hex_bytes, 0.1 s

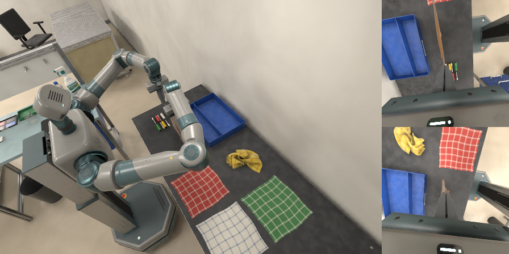R -165 825 701, -1 100 0, -86 -1 -51, 2. L -288 825 906, -1 100 -1, -86 -1 -51, 2. Base. Camera 1150, -10 77 63, 99 13 0

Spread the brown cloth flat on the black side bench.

802751807800800800FFF80474B80E800800800FFF800800800
